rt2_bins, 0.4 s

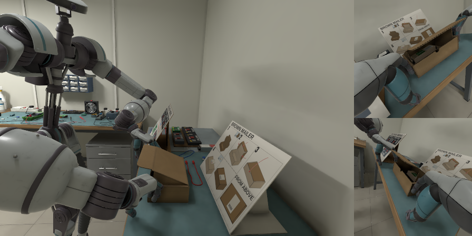R 598 -332 37, -9 36 -93, 47 84 28, 61, tips 22 18 153, 30 99 154, 6 99 154. L 504 -19 39, 19 -17 -97, -98 2 -19, 69, tips 21 -13 153, 30 -104 155, 6 -103 155. Base. Camera 785 -828 468, -16 96 -23, 98 18 5

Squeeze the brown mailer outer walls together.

0 144 113 142 127 128 135 113 128 128 128 129 128 129 128 128 128 123 144 144 132 128 127 105 128 128 128 127 129 128 128 128 128 128 128 128
